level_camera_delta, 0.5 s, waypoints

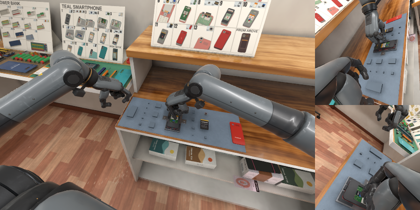R 80 460 390, 12 99 -4, -92 13 37, 0, tips 24 44 80, 24 48 124, 6 44 75, -13 40 67. L -165 397 402, -1 100 0, -86 -1 -52, 25, tips 17 -18 108, 27 -75 109, 6 -44 75, -13 -40 67. Base. Camera 505, 0 71 70, 100 0 0

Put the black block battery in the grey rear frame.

R502486505507544513500t500500500i500498500m500500500r500500500 L500500500t500500500i500500500m500500500r500500500 B500500500
